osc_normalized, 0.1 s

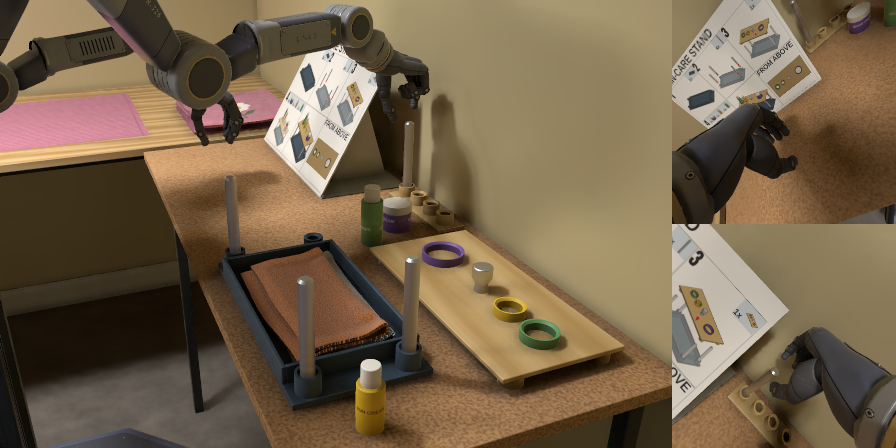R 684 69 186, 24 9 -97, 91 34 26, 26, tips 15 18 124, 15 75 126, 7 43 74, -10 40 66, -21 39 60. L 362 262 111, 0 0 -100, -100 1 0, 34, tips 15 -22 125, 21 -71 125, 4 -72 125, -13 -72 122, -28 -74 109. Base. Camera 101 -1065 521, 33 85 -41, 93 -37 -1

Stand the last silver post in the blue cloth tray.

[0.031, 0.000, -0.056, 0.000, 0.000, 0.000, 0.59, 0.000, 0.025, -0.006, 0.000, -0.025, -0.006, 0.000, 0.000, 0.000, 0.000, 0.000, 0.000, 0.000, 0.000, 0.000, 0.000, 0.000, 0.000, 0.000, 0.000, 0.000, 0.29, 0.000, 0.000, 0.000, 0.000, 0.000, 0.000, 0.000, 0.000, 0.000, 0.000, 0.000, 0.000, 0.000, 0.000, 0.000, 0.000, 0.000, 0.000]
